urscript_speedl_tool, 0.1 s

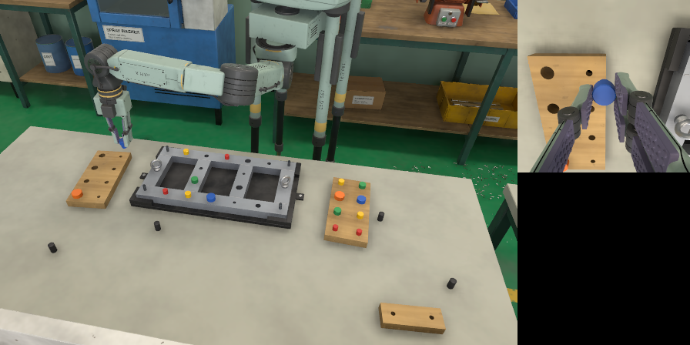R -406 709 974, -1 100 -1, 100 1 -8, 22. Base. Camera 806, 0 66 76, 100 -1 0

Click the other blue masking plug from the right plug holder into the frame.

speedl(in_tool([-0.002, 0.226, -0.025, 0.00, 0.00, 0.00]), a=5)
rq_move(254)
set_base([0.000, 0.000, 0.00])
